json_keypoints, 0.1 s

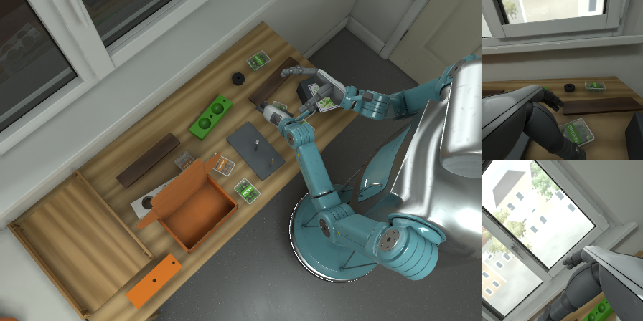R 439 -40 387, 67 74 -2, 74 -68 0, 96, tips 15 -12 123, 21 106 124, 4 106 125. L 484 -120 73, 5 -58 -81, -100 -8 0, 87, tips 15 4 125, 21 -98 125, 4 -98 125. Base. Camera 361 492 1319, 11 -29 -95, -88 -47 4
{"right": {"points": [358.1, -128.5, 390.1, 396.3, -0.9, 386.9, 481.9, -79.2, 387.4], "thumb": [15.0, -12.0, 123.1], "index": [21.2, 105.6, 124.3], "middle": [4.0, 106.3, 125.3]}, "left": {"points": [478.4, -50.4, 170.7, 430.6, -124.8, 73.5, 537.5, -116.0, 73.3], "thumb": [15.2, 4.4, 124.6], "index": [21.1, -97.7, 125.2], "middle": [4.1, -98.0, 125.2]}, "base": [0.0, 0.0, 0.000]}

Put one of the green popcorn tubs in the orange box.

{"right": {"points": [358.0, -128.5, 389.9, 396.2, -0.9, 386.6, 481.8, -79.2, 387.2]}, "left": {"points": [478.7, -53.5, 160.7, 439.2, -127.3, 63.5, 529.3, -119.8, 63.3], "thumb": [15.2, -6.6, 124.5], "index": [21.1, -92.0, 125.2], "middle": [4.1, -87.0, 125.2]}, "base": [-0.2, 0.0, 0.000]}
